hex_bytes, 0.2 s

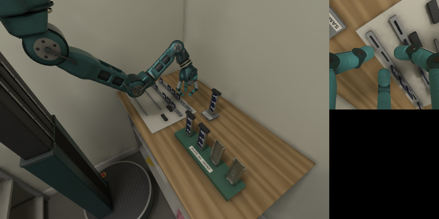R 93 532 687, -3 100 -1, -86 -2 52, 32, tips 0 -24 152, 21 12 152, -21 12 153. Base. Camera 1551, -3 69 72, 100 5 0

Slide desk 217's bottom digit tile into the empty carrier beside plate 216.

66298C8C98107D37E6C84800800800800800800800800800800800800
